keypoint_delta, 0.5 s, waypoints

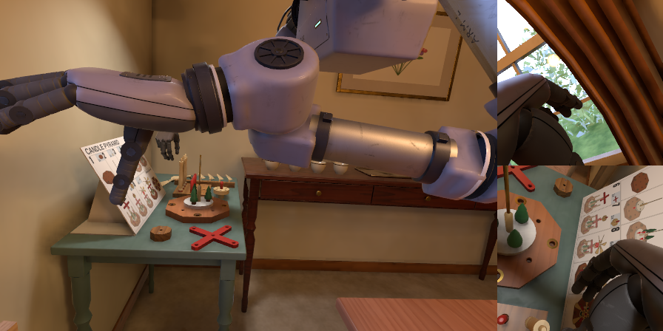R -306 212 1153, 13 94 30, -26 33 -91, 40, tips 15 19 125, 23 74 126, 5 74 126, -11 40 66, -27 38 59. L -175 64 261, -61 79 -1, 76 58 29, 96, tips 15 12 123, 26 -105 124, 5 -106 125, -16 -106 122, -40 -102 103. Base. Camera 406, 2 20 98, 100 -7 0

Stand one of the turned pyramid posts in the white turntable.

R527497548499525449458499451t500499500i500501500m500500500r500500500l500500499 L500500500501500500501500500 B500500500
